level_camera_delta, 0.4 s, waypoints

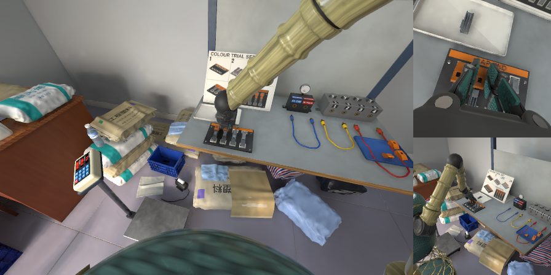R 100 488 586, 13 85 51, 97 1 -26, 21. Head 13 45. Camera 546, 0 70 71, 100 0 0

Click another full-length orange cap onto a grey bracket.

R501510500500500500479
